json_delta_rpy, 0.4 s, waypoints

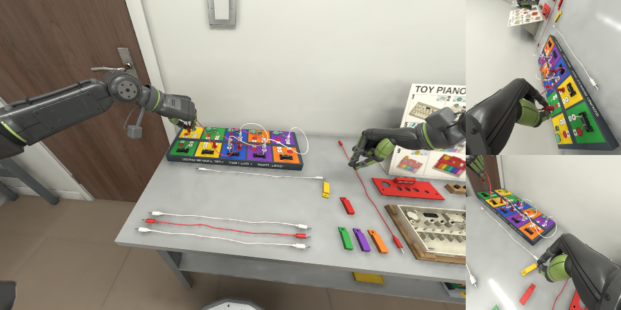R 470 -285 134, -13 34 -93, 94 35 0, 0, tips 14 39 123, 18 50 125, 6 44 69, -10 41 60, -21 40 55. L 585 204 148, 54 8 -84, -19 98 -3, 0, tips 15 -36 125, 17 -56 126, 6 -45 64, -10 -43 57, -21 -42 52. Base. Head 6 42. Camera 104 7 467, 74 7 -67, 10 -100 0

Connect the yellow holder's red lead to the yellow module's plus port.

{"right": {"position": {"x": 1.0, "y": 90.5, "z": 0.0}, "rotation": {"roll": 0.3, "pitch": 0.1, "yaw": 0.6}, "thumb": {"thumb_x": 0.2, "thumb_y": 3.3, "thumb_z": -1.4}, "index": {"index_x": -0.1, "index_y": 2.3, "index_z": 0.1}, "middle": {"middle_x": 0.0, "middle_y": 0.0, "middle_z": 0.2}, "ring": {"ring_x": -0.1, "ring_y": 0.1, "ring_z": -0.3}, "little": {"little_x": 0.8, "little_y": 0.0, "little_z": 0.3}}, "left": {"position": {"x": 85.6, "y": 48.8, "z": -20.0}, "rotation": {"roll": -0.5, "pitch": 0.2, "yaw": 0.1}, "thumb": {"thumb_x": 2.5, "thumb_y": -15.0, "thumb_z": -5.0}, "index": {"index_x": 1.8, "index_y": 15.7, "index_z": -6.0}, "middle": {"middle_x": 0.0, "middle_y": 0.0, "middle_z": -0.8}, "ring": {"ring_x": -0.1, "ring_y": 0.0, "ring_z": -0.1}, "little": {"little_x": -0.2, "little_y": -0.4, "little_z": -0.4}}, "base": {"forward": -0.2, "left": 0.3, "turn_left": 0.0}}
